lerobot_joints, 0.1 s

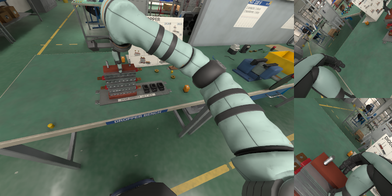R joints 102 40 -49 93 99 -122 105, 614 -41 162, 0 -1 -100, 100 4 0, 45, tips 13 10 104, 19 69 105, 5 67 105. L joints 143 107 -84 103 141 -107 52, 469 372 320, 0 0 -100, -98 21 0, 72, tips 12 3 105, 21 -82 105, 5 -82 105. Torso joints 121. Base. Camera 234 -26 398, 60 -26 -76, -29 -95 9
{"right_j1.pos": 101.7, "right_j2.pos": 40.3, "right_j3.pos": -49.5, "right_j4.pos": 93.0, "right_j5.pos": 98.6, "right_j6.pos": -122.2, "right_j7.pos": 104.9, "right_grip.pos": 56, "right_thumb_x.pos": 13.1, "right_thumb_y.pos": 9.7, "right_thumb_z.pos": 104.5, "right_index_x.pos": 19.3, "right_index_y.pos": 68.5, "right_index_z.pos": 105.3, "right_middle_x.pos": 5.3, "right_middle_y.pos": 66.8, "right_middle_z.pos": 104.9, "left_j1.pos": 143.0, "left_j2.pos": 107.4, "left_j3.pos": -83.7, "left_j4.pos": 103.3, "left_j5.pos": 141.3, "left_j6.pos": -107.1, "left_j7.pos": 52.1, "left_grip.pos": 90, "left_thumb_x.pos": 12.5, "left_thumb_y.pos": 3.1, "left_thumb_z.pos": 104.5, "left_index_x.pos": 20.5, "left_index_y.pos": -82.1, "left_index_z.pos": 105.4, "left_middle_x.pos": 5.0, "left_middle_y.pos": -82.0, "left_middle_z.pos": 105.5, "t1.pos": 120.8, "forward.pos": 0.0, "left.pos": 0.0, "turn_left.pos": 0.0}

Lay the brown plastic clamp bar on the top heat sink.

{"right_j1.pos": 101.7, "right_j2.pos": 40.3, "right_j3.pos": -49.5, "right_j4.pos": 93.0, "right_j5.pos": 98.6, "right_j6.pos": -122.2, "right_j7.pos": 104.9, "right_grip.pos": 58, "right_thumb_x.pos": 12.8, "right_thumb_y.pos": 9.7, "right_thumb_z.pos": 104.4, "right_index_x.pos": 20.2, "right_index_y.pos": 68.7, "right_index_z.pos": 105.2, "right_middle_x.pos": 5.3, "right_middle_y.pos": 69.6, "right_middle_z.pos": 105.3, "left_j1.pos": 143.0, "left_j2.pos": 107.4, "left_j3.pos": -83.7, "left_j4.pos": 103.3, "left_j5.pos": 141.3, "left_j6.pos": -107.1, "left_j7.pos": 52.1, "left_grip.pos": 90, "left_thumb_x.pos": 12.4, "left_thumb_y.pos": 3.5, "left_thumb_z.pos": 104.5, "left_index_x.pos": 20.5, "left_index_y.pos": -82.9, "left_index_z.pos": 105.4, "left_middle_x.pos": 5.5, "left_middle_y.pos": -82.1, "left_middle_z.pos": 105.4, "t1.pos": 120.7, "forward.pos": -0.1, "left.pos": 0.0, "turn_left.pos": 0.0}
